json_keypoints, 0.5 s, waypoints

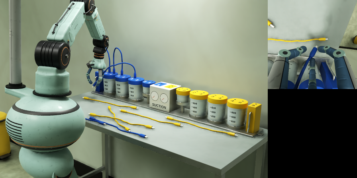R 502 287 113, -9 10 -99, 35 93 7, 39, tips 0 -27 147, 23 14 146, -24 14 147. Base. Camera -971 -1304 676, 72 63 -27, 66 -75 0
{"arm": {"points": [512.5, 274.5, 231.5, 491.5, 259.6, 110.6, 512.0, 314.4, 114.6], "thumb": [0.0, -27.4, 146.7], "index": [23.3, 13.6, 146.3], "middle": [-23.7, 14.0, 146.7]}, "base": [0.0, 0.0, 0.000]}

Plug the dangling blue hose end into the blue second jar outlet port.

{"arm": {"points": [513.7, 273.0, 228.3, 497.6, 272.7, 108.4, 508.7, 301.5, 110.8], "thumb": [0.0, -13.9, 144.9], "index": [12.3, 7.1, 144.8], "middle": [-11.7, 6.5, 144.2]}, "base": [-0.2, -0.1, 0.000]}
